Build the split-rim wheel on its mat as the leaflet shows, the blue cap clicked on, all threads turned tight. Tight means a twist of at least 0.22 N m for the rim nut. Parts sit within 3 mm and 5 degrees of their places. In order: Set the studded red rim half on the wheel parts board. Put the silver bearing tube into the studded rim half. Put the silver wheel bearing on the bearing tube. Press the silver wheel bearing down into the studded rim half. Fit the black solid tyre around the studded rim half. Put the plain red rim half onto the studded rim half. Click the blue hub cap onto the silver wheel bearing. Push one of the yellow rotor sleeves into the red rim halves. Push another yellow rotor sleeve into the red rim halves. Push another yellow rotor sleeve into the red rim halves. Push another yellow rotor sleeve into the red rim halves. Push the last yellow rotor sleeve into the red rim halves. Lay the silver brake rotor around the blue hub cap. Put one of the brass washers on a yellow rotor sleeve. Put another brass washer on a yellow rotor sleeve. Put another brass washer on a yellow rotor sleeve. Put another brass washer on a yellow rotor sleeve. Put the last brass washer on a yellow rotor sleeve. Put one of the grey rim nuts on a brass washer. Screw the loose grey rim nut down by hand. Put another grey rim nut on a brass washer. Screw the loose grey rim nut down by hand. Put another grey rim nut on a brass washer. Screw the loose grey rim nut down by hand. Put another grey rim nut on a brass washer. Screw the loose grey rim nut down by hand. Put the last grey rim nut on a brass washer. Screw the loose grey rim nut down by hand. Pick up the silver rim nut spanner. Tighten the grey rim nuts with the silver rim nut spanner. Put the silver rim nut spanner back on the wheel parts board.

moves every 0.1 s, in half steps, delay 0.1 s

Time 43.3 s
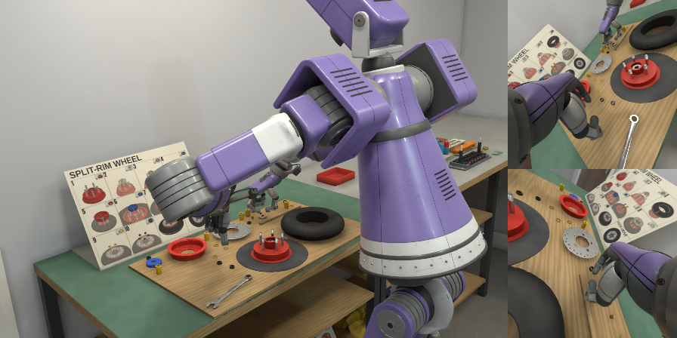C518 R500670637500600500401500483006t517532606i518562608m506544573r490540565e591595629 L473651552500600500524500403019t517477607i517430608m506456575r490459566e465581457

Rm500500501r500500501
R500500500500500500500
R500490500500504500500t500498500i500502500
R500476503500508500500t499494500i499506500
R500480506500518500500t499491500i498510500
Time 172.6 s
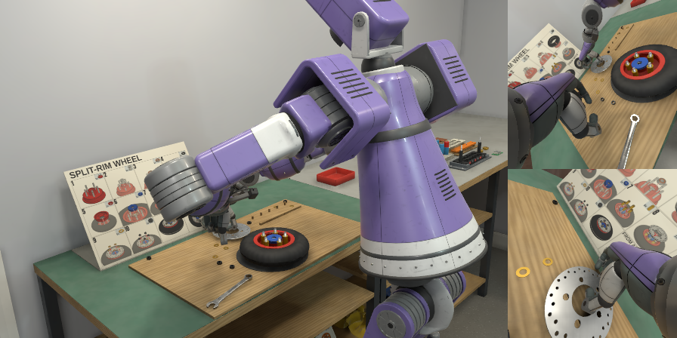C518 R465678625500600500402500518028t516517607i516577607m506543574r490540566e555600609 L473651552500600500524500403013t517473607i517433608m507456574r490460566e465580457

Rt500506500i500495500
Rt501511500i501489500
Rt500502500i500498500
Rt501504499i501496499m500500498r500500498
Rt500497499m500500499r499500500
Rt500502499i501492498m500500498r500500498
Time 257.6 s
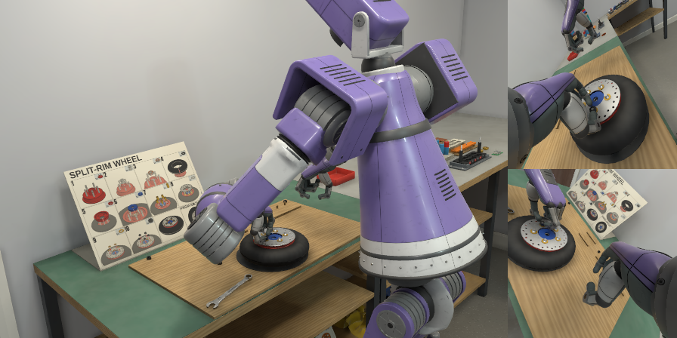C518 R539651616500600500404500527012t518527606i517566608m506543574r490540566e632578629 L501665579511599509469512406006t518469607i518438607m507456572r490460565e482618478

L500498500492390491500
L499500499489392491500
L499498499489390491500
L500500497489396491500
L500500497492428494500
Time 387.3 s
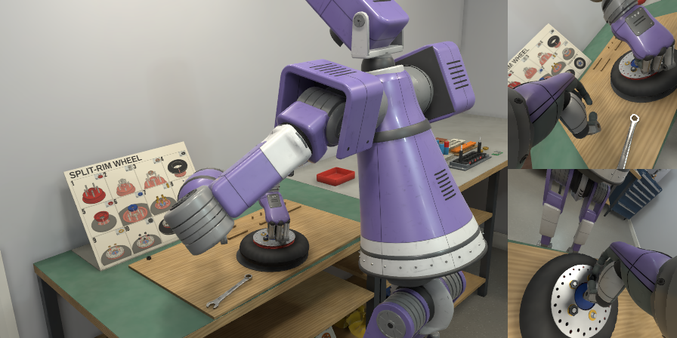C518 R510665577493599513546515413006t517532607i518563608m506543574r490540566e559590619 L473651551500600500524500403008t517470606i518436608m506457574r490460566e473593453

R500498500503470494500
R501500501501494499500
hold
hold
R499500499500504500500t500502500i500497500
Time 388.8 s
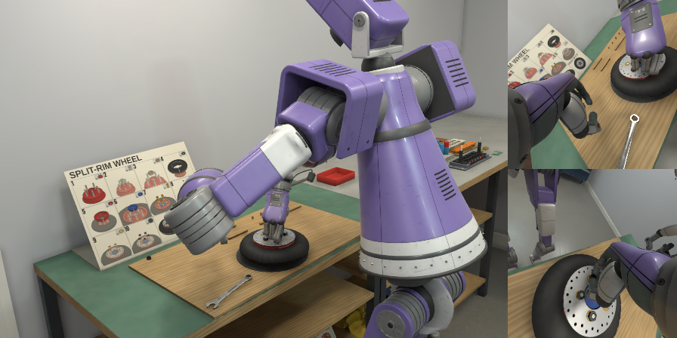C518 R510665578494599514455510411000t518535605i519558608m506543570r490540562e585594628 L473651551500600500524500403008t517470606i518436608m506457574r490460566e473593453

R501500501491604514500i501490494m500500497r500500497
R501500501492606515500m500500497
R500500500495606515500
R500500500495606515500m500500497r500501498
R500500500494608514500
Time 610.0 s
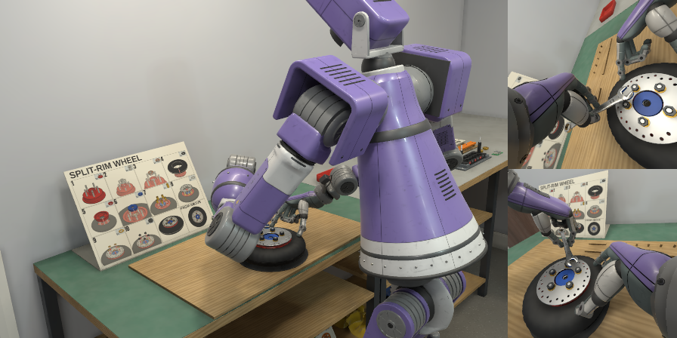C518 R516665597452575455430498572064t517491622i515597626m506543574r490540566e630615606 L484656595480598502491501400008t515465624i525443625m506442626r490457555e484621497

hold
hold
Ri499498500
hold
hold
Ri499499500
hold
Ri500498500
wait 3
Ri499497501
Ri499496501
Li497511495m500510495
Ri499496501
hold
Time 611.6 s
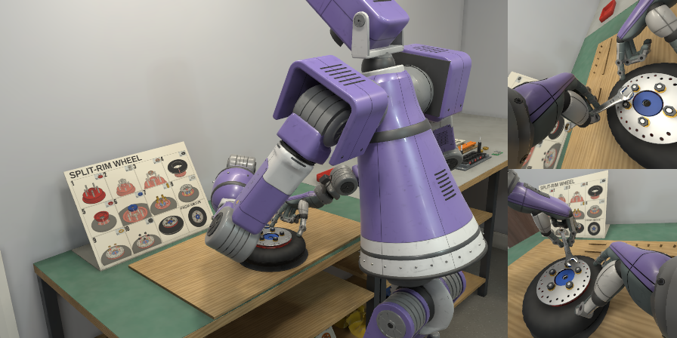C518 R516665597452575455430498572064t517491622i515598626m506543574r490540566e630615606 L484656595480598502491501400008t515466624i524443625m506442625r490457555e484621497

hold
hold
hold
hold
hold
Ri499497500
Ri499498500
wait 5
Ri500497501
hold
hold
Lt503480493
hold
Ri499498500
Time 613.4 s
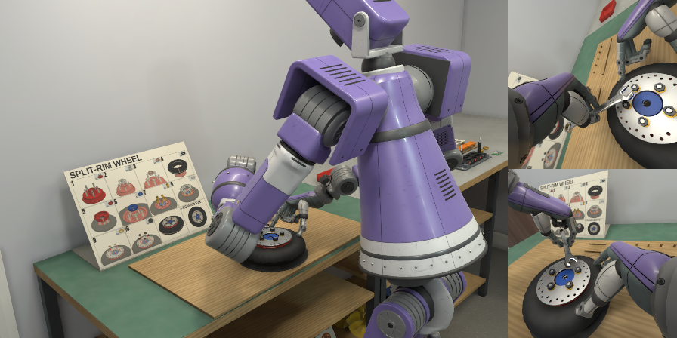C518 R516665597452575455430498572064t517491622i516597626m506543574r490540566e630615606 L484656595480598502491501400008t515466624i524443625m506442625r490457555e484621497

Ri499499500
hold
hold
Rt498501500i499499500
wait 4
R501510499500500497500 L501502501499500501500
R500516497 L503506503497500503500
R500522497500500494500 L504508504496502504500
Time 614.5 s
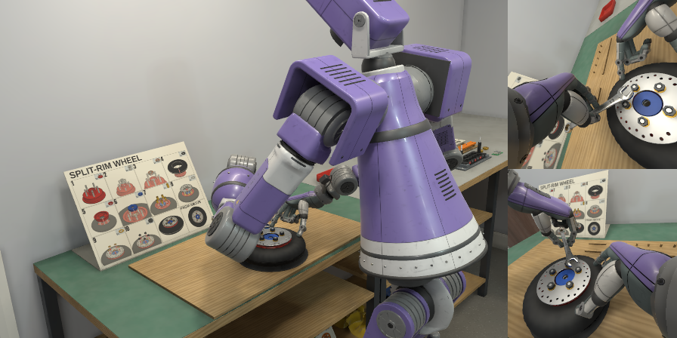C518 R516665597452576455430498572065t517491622i516598626m506543574r490540566e630615606 L484656595479598501491500400008t515466624i524443625m506442625r490457555e484621498

R500526494i499499500 L503506503496502504500
L501506504496500504500
L501506504497500503500
L503504503
Rt495502500i497498500 L504500502
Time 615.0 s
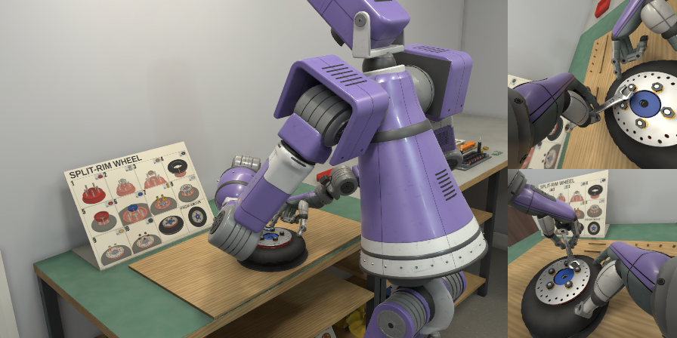C518 R516665597453576456430498572065t519491622i517598626m506543574r490540566e630615606 L485658596476597499491496401008t515466624i524443625m506442625r490457555e485622500

L504500502
Ri496497500
L500500503
Rt494502501
Ri496496501 L500500500
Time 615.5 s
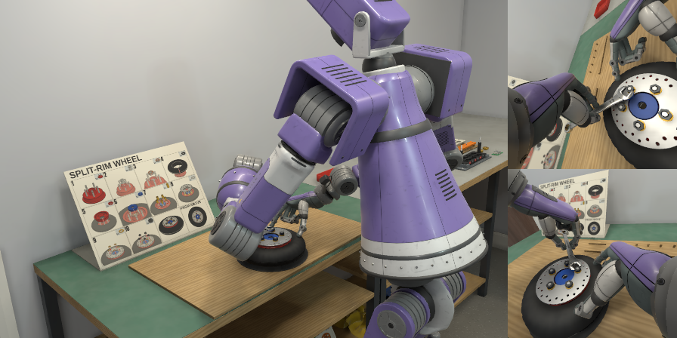C518 R516665597453576456430498572065t518491622i516598625m506543574r490540566e630615606 L486658596476597499491496401008t515466624i524443625m506442625r490457555e485622500

Ri496495501
Rt494502500 L500500500
L501500501
hold
Rt493503500i496496500
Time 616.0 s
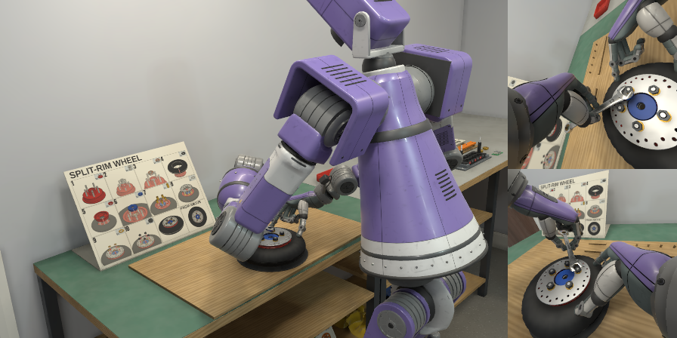C518 R516665597452576456430498572065t518491622i516598626m506543574r490540566e630615606 L487658596476597499491496401008t515466624i524443625m506442625r490457555e486622500

Ri496497500
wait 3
Rt493503500
L497502503
Rt492503500
L497500503
hold
Rt492503500
hold
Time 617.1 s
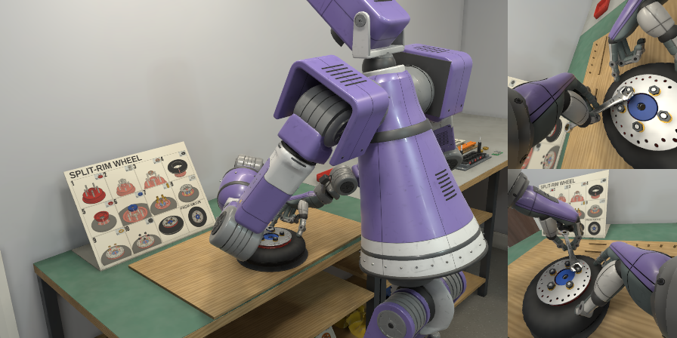C518 R516665597453576455430499572064t517491623i515598626m506543574r490540566e630615606 L487658596476597499491496401008t515466624i524443625m506442625r490457555e486622500

hold
Rt491502500
Lt501479492i498510496
hold
Rt491502499i497497500
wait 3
Rt490504500
hold
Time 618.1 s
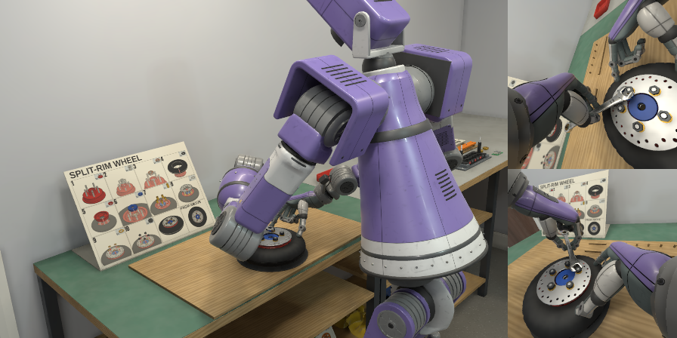C518 R516665597453576455430499572065t516491623i515598625m506543574r490540566e629615606 L487658596476597499491497401008t515466624i524443625m506442625r490457555e486622500

Ri498496500
Rt490503500i498496501
Ri498495501
Ri498494501
Rt489502499
hold
hold
Rt489503499
Ri498494501
hold
Rt488504500i498493501
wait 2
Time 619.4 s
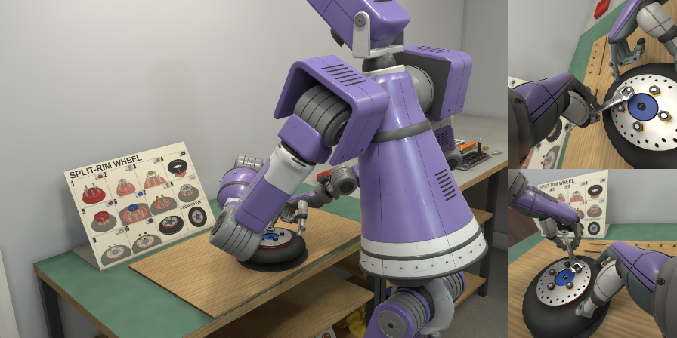C518 R516665597452576455431499572065t516490623i515598626m506543574r490540566e629616606 L487658596476597499491497401008t515466624i524443625m506442625r490457555e486622500

hold
Rt488503499
Rt488503499
hold
hold
hold
hold
hold
Rt487504499
hold
hold
hold
hold
Ri499493501
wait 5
Lt503479492i498509497
hold
Rt488503499
hold
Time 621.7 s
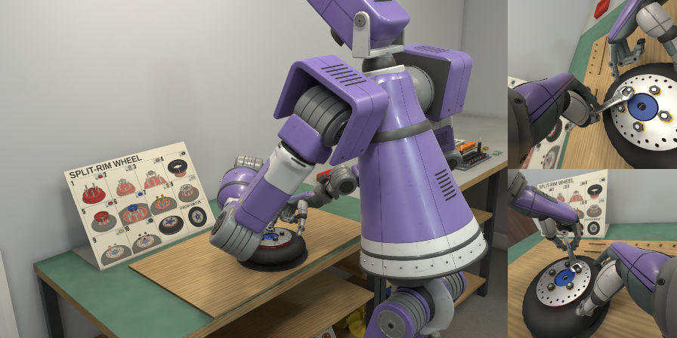C518 R516665597452576455431499572065t516490623i516598626m506543574r490540566e629616606 L487658596476597499491497401008t515466624i524443625m506442625r490457555e486622500

Rt489503499
hold
Rt490503499
hold
Rt491503500
Rt492503500
hold
Rt492503500i498494501
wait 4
Rt493502499
hold
Rt493502500
Rt493503500
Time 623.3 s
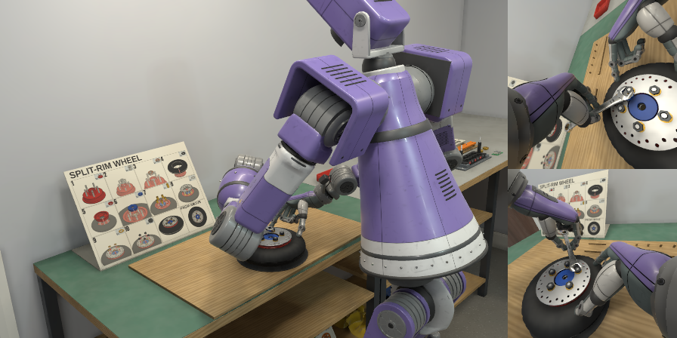C518 R516665597452576456431499572065t517490622i516598626m506543574r490540566e630616606 L487658596476597499491497401008t515466624i524443625m506442625r490457555e486622500

Rt494504501
Rt494503500i497494501
hold
hold
L497502500
hold
hold
Rt493502500
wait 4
Ri497495500
Ri496495500
hold
hold
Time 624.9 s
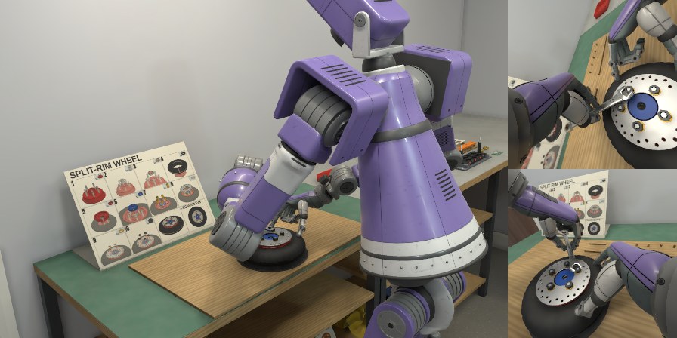C518 R516665597453576455430498572065t517490622i515598625m506543574r490540566e629615606 L486658596476597499491496401008t515465624i524443625m506442625r490457555e486622500

Rt493503500i497494501
hold
R502526496i497493501 L503502503
L506504503
L510504502
Rt492503500 L508504503
L506502503500502500500
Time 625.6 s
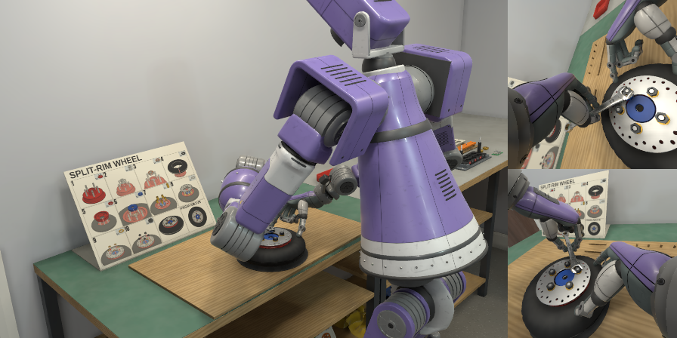C518 R516665597452576456430498572065t517490622i515597626m506543574r490540566e629615606 L488659596476597499491497401008t515465624i524443625m506442625r490457555e486623500

L501502507500508500500
L501500513500518500500
L502502517499528499500
L505502520499534499500
L506500521500536500500
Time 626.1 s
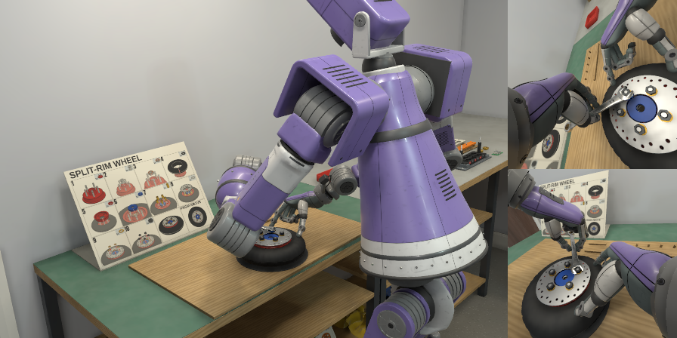C518 R516665597452576456430498572065t517490622i515597626m506543574r490540566e629615606 L489659600477597503472496404008t515465624i524443625m506442625r490457555e483620503

L508500520500536500500
L508500520500534500500
L508502517500530500500
Rt492503500 L507502513499522499500
hold
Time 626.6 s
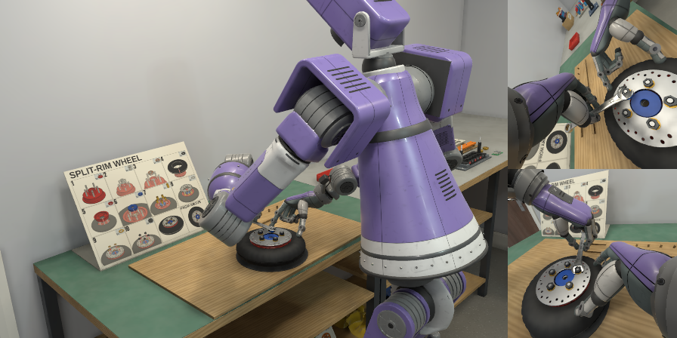C518 R516665597452576456430498572065t517490623i515597626m506543574r490540566e629615606 L491659604478597509446496416008t515466624i524443625m506442625r490457555e480616508

L501500504
Rt491503500 L500500503501500499500
hold
hold
hold
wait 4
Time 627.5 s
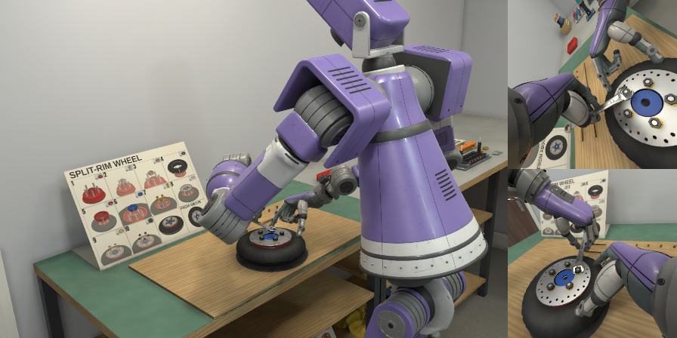C518 R516665597452576456430498572065t517490623i515597626m506543574r490540566e629615606 L492659604479597510445496417008t515466624i524443625m506442625r490457555e480616508

Rt492503500
Ri498494501
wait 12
Ri498495501
hold
hold
hold
Ri497496500
hold
Ri497497500
hold
hold
hold
hold
hold
hold
hold
Lt501479492i497510496
hold
hold
hold
hold
hold
hold
Ri497496500
hold
hold
Ri497495501
hold
Ri498494501
hold
hold
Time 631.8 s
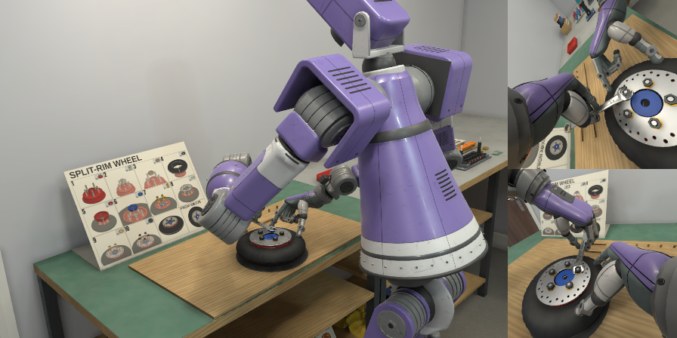C518 R516665597452576456430499572065t517490623i515597626m506543574r490540566e629615606 L492659604479597510445496417008t515466624i523443625m506442625r490457555e480616508

hold
hold
Ri497494501
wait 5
Li499509497m499509496
hold
Rt491503499i497495500
hold
hold
R503526497
Rt492504500i498494501
Rt492504501
Ri497493502
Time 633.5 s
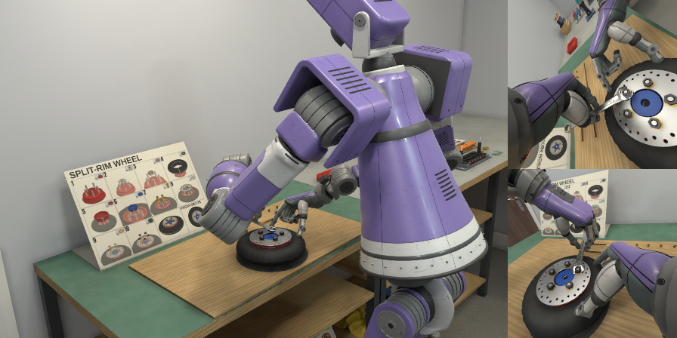C518 R516665597452576455430499572065t517490622i516598625m506543574r490540566e629615606 L492659604479597510445496417008t515466624i523443625m506442625r490457555e480616508

Rt492503500i497493501
hold
Ri497495500
Ri497496501
hold
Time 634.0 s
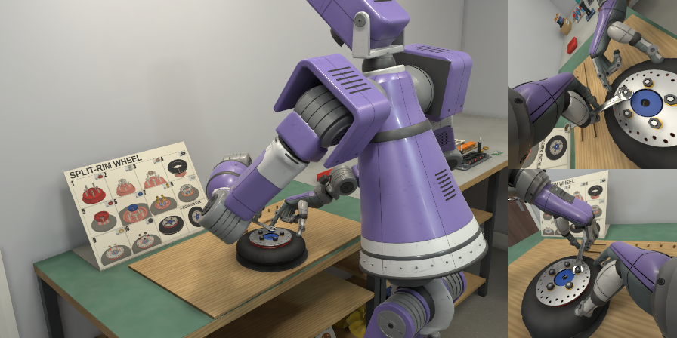C518 R516665597452576456430498572065t517490623i516597626m506543574r490540566e630615606 L492659604479597510445496417008t515466624i523443625m506442625r490457555e480616508

Ri497495500
Ri497497500
Ri497498499
R502526496i497498500
Ri497498500
hold
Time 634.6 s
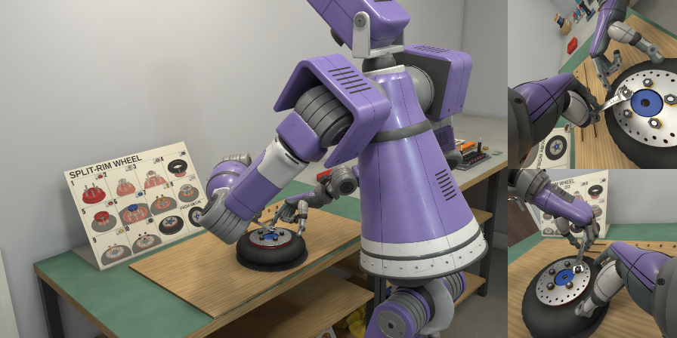C518 R516665597453576455430499572065t517490623i516598626m506543574r490540566e629615606 L492659604479597510445496417008t515466624i523443625m506442625r490457555e480616508

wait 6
R500526497 L504500507500512500500
L508500514500524500500
R501526499i496498500 L507502513500520500500
hold
hold
